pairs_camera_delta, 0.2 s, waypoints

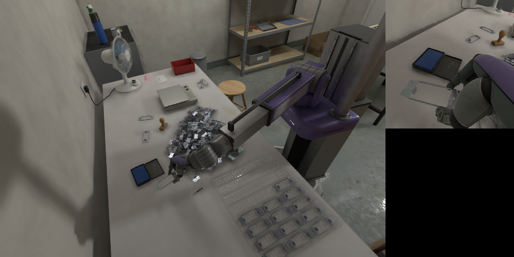R -90 209 857, -35 84 41, -52 -54 67, 15, tips 14 22 122, 15 71 123, 7 33 77, -8 29 69, -17 31 61. Base. Camera 819, -9 -73 -68

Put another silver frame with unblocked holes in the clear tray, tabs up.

position x=+0 y=+1 z=-1 rotation rx=+0.7 ry=-0.7 rz=-0.4 grip=-15 thumb thumb_x=+1 thumb_y=+6 thumb_z=-1 index index_x=+1 index_y=-6 index_z=-1 middle middle_x=+0 middle_y=+0 middle_z=+0 ring ring_x=+0 ring_y=+0 ring_z=-1 little little_x=+1 little_y=+0 little_z=+1 | base forward=+0 left=+0 turn_left=+0.0
